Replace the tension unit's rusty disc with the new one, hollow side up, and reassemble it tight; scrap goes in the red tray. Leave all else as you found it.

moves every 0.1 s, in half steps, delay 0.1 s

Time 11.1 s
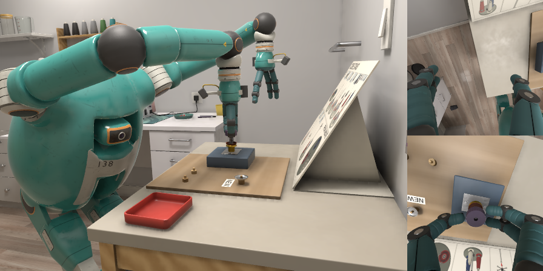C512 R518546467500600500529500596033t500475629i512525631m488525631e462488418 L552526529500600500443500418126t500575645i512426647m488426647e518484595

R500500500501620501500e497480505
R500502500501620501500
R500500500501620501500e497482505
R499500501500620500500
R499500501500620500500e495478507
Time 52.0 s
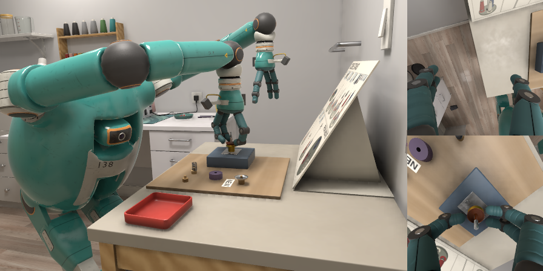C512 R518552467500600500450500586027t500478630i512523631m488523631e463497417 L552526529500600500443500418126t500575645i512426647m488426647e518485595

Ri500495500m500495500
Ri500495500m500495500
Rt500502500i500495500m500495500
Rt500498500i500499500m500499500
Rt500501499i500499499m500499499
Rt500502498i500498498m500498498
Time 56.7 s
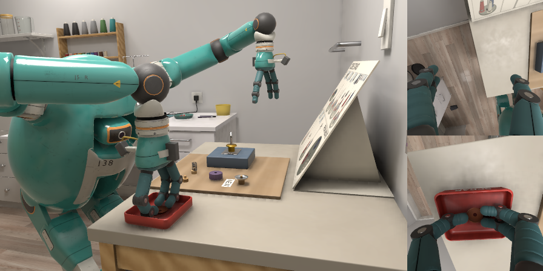C512 R478565394500600500539500592019t500480630i512516631m488517631e406500372 L552526529500600500443500418126t500575645i512426647m488426647e518484595

R500500500500498500500t500497500i500502500m500502500
R500498500t500496500i500504500m500504500
R500490500t500495500i500506500m500506500
R501480501500502500500t500497500
R505472503t500499500
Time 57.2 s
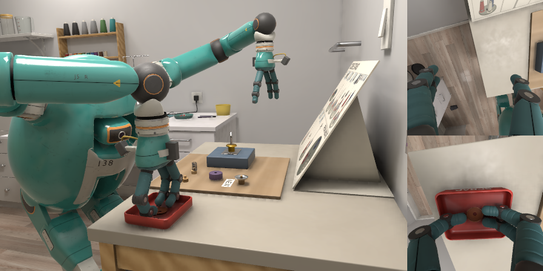C512 R478564394500600500538500593028t500476629i512521631m488521631e406499372 L552526529500600500443500418126t500575645i512426647m488426647e518484595

R512468508500500500500
R530468522500494500500
R550472539500486500500e558486518
R568476550499476501500
R579476556500464500500
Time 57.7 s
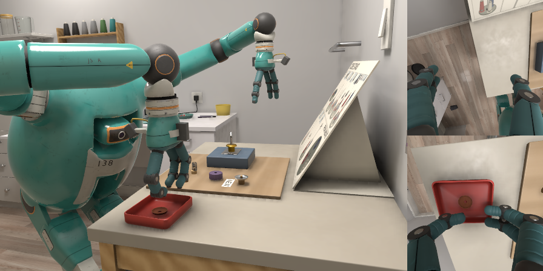C512 R486556400500600500532500595030t500476629i512523631m488523631e418496376 L552526529500600500443500418126t500575645i512426647m488426647e518484595

R581480559500448500500
R583486560499436499500
R584492562499432499500
R581498559499434499500e579500556
R572506551500444500500
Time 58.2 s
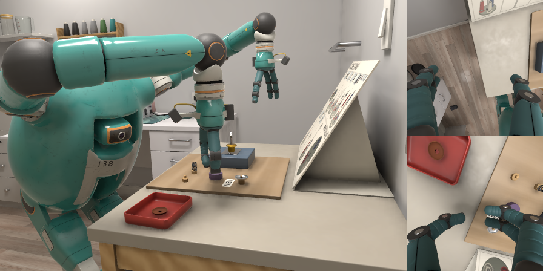C512 R506552414500600500486500599030t500476629i512523631m488523631e437498386 L552526529500600500443500418126t500575645i512426647m488426647e518484595

R558512542501454499500
R537518526501468499500
R516518512499482499500
R505512503499492499500
hold
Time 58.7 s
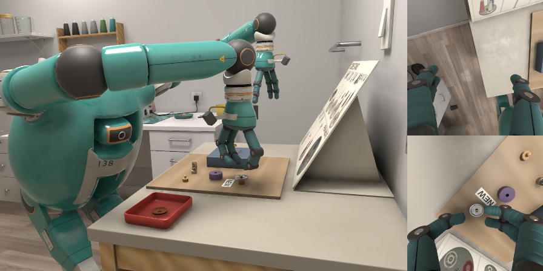C512 R519555423499600500451500587030t500476629i512523631m488523631e450500396 L552526529500600500443500418126t500575645i512426647m488426647e518484595

hold
hold
hold
R500504503t500497500i500504500m500503500
R502510506
R502520506
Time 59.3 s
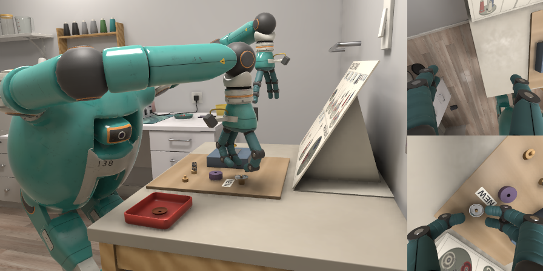C512 R520557424500600500450500586034t500474629i512525631m488525631e450501396 L552526529500600500443500418126t500575645i512426647m488426647e518484595

R501528501
R500526500
R500516500
hold
Rm500500499
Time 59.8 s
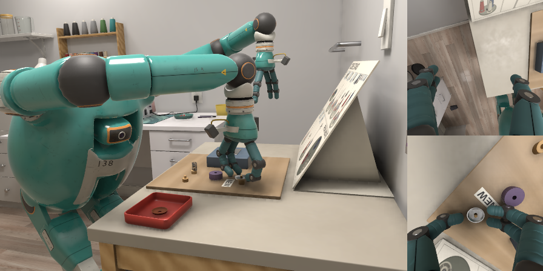C512 R520562424500600500450500586037t500473629i512527631m488526631e450503396 L552526529500600500443500418126t500575645i512426647m488426647e518484595

hold
R500502500
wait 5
Rt500505500i500495499m500495500
hold
Ri500495500
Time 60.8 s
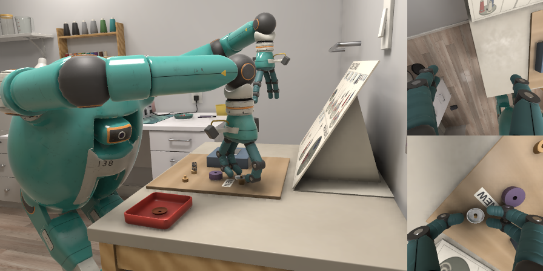C512 R520562424500600500450500586031t500476629i512524630m488523630e450504396 L552526529500600500443500418126t500575645i512426647m488426647e518484595

Rt500503500i500495500m500495500
Ri500495500m500495500
Rt500502500i500495500
Rt500503500i500495500m500495500
Rt500504500i500495500m500495500
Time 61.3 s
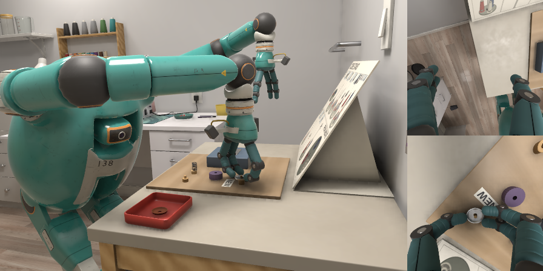C512 R520562424500600500450500586022t500479630i512517631m488517630e450503396 L552526529500600500443500418126t500575645i512426647m488426647e518484595

Rt500499500i500499500m500500501
Rt500501498i500499499m500499499
Rt500503497i500498498m500498498
Rt500503498i500499499
R500496500t500503499i500497499m500497499
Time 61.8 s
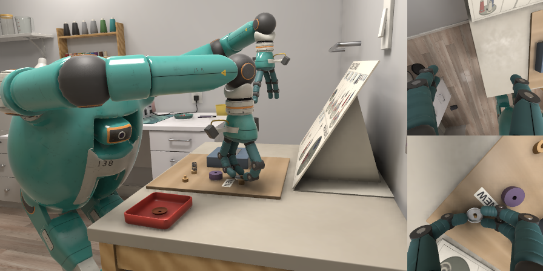C512 R520562424500600500450500586020t500480629i512516630m488517630e450503396 L552526529500600500443500418126t500575645i512426647m488426647e518484595

R500486500t500504499m500496499
R500470506i500496499
R499454517t500505498m500495498
R498446537t500506498i500495498e509464516
R497444564
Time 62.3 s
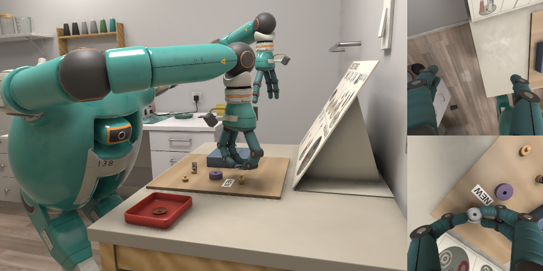C512 R520554427500600500450500587019t500480629i512516631m488516631e451501397 L552526529500600500443500418126t500575645i512426647m488426647e518484595

R498446585
R496452595
R495460600
R495468600
R495478595
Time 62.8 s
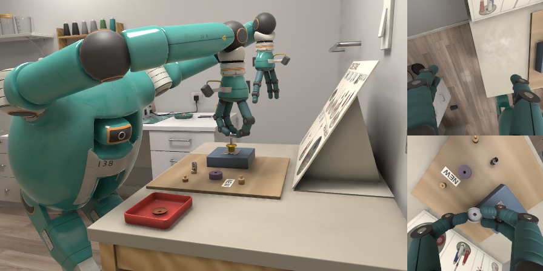C512 R519541453500600500450500586019t500480630i512516631m488516631e459492410 L552526529500600500443500418126t500575645i512426647m488426647e518484595

R498490582e523488547
R499502559e515490535
R499512533
R498514513
hold
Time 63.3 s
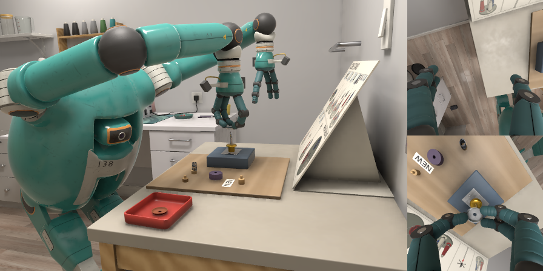C512 R518541467500600500450500587019t500480630i512516631m488516631e462490418 L552526529500600500443500418126t500575645i512426647m488426647e518484595

R500502500
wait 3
R500502500
R499506501
R500510503
R501510501
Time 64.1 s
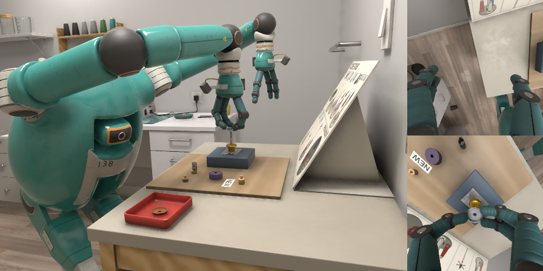C512 R518542467500600500450500586019t500480630i512516631m488516631e463491418 L552526529500600500443500418126t500575645i512426647m488426647e518484595

R500510500
R500510500
R500510500
R500510500
R500510500
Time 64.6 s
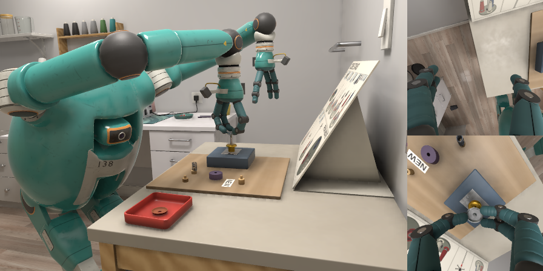C512 R518545467500600500450500586019t500480630i512516631m488516631e463493417 L552526529500600500443500418126t500575645i512426647m488426647e518484595

R500510500
R500512500
R500512500
R500510500
R500510500
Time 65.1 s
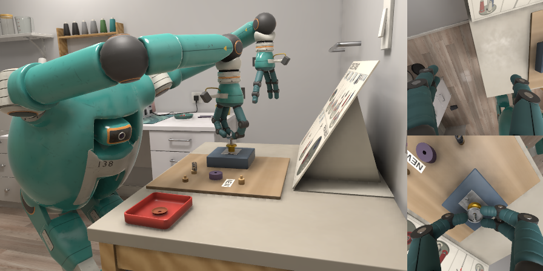C512 R518548467500600500450500586019t500480630i512516631m488516631e463494417 L552526529500600500443500418126t500575645i512426647m488426647e518484595

R500510500
R500510500
R500510500
R500512500
R500508500
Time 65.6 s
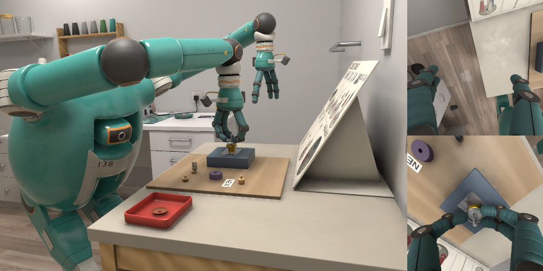C512 R518551467500600500450500586019t500480630i512516631m488516631e463496417 L552526529500600500443500418126t500575645i512426647m488426647e518484595

R500504500
hold
hold
Rt500503499i500498499m500497499
Rt500500501i500499500m500499500
R500502500500498500500t500498500i500502500m500502500
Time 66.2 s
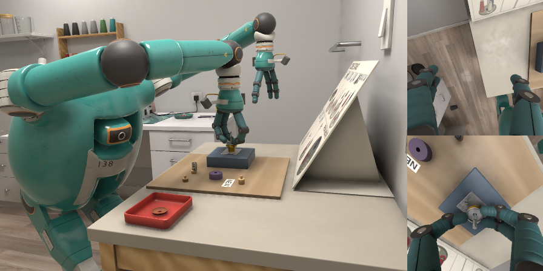C512 R518552467500600500450500586019t500480630i512516631m488516631e463496417 L552526529500600500443500418126t500575645i512426647m488426647e518484595

Rt500497500i500503500m500503500
Rt500495500i500505500m500505500
R500498500t500492500i500509500m500509500
R500488500t500495500
R500476500500502500500
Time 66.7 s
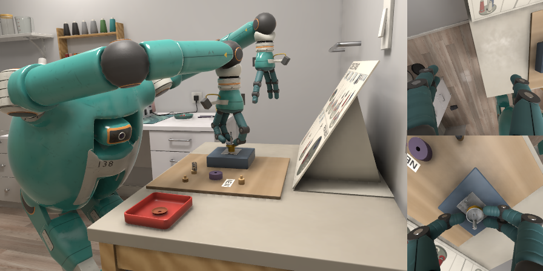C512 R518551467500600500449500586032t500473630i512522631m488522631e463496416 L552526529500600500443500418126t500575645i512426647m488426647e518484595

R500460500t500500499
R499450499
R489460491t500501500
R477480480e483484475
R460500463e469490450
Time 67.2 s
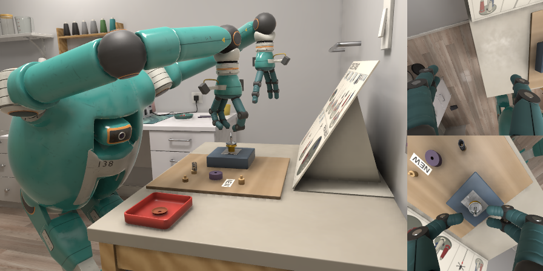C512 R516542465500600500450500586036t500473629i512526631m488526631e461491415 L552526529500600500443500418126t500575645i512426647m488426647e518484595

R441516448
R429532437
R426538434
R433544442
R446544454
